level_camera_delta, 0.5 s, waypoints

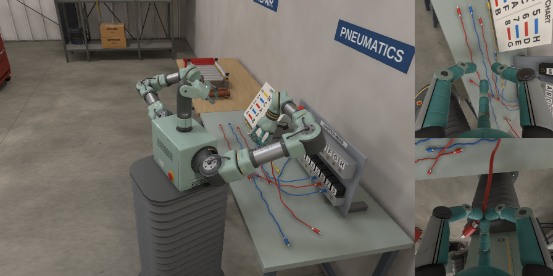R 262 773 1232, -28 96 8, -42 -4 -91, 2, tips 0 -10 131, 7 6 132, -6 5 132. L 61 783 1722, 53 79 32, 67 -62 41, 31, tips 0 24 147, 20 -12 147, -20 -11 146. Base. Camera 1112, 2 52 85, 100 -4 0

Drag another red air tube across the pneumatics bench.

R460661622492531486498t500510493i486491488m512491488 L500500500500500500501i500500500m500500500 B500500500
